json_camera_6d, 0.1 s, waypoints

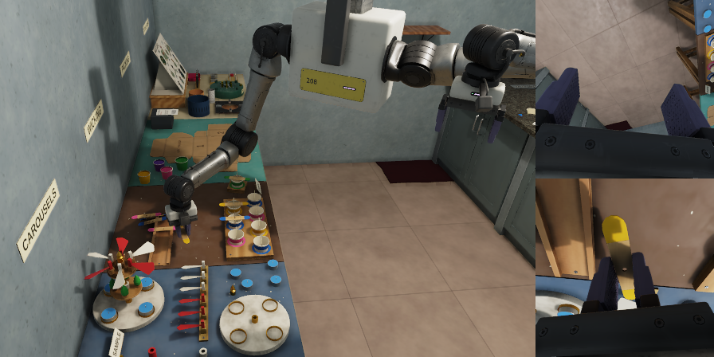R -290 179 1450, -3 85 52, 91 -19 37, 20. L 421 -105 903, -3 85 53, -88 -27 39, 94. Base. Camera 1000, 3 -85 -53
{"right": {"position": [-0.290, 0.179, 1.450], "rotation": [-0.414, -0.488, 0.768, 0.909, -0.190, 0.370], "gripper": 0.020}, "left": {"position": [0.421, -0.105, 0.903], "rotation": [-0.470, 0.453, -0.758, -0.882, -0.269, 0.386], "gripper": 0.094}, "base": [0.000, 0.000, 0.000]}

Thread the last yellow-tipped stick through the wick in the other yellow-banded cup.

{"right": {"position": [-0.261, 0.148, 1.442], "rotation": [-0.616, -0.424, 0.664, 0.787, -0.301, 0.538], "gripper": 0.017}, "left": {"position": [0.421, -0.105, 0.903], "rotation": [-0.470, 0.453, -0.758, -0.882, -0.269, 0.386], "gripper": 0.094}, "base": [0.001, 0.000, 0.000]}
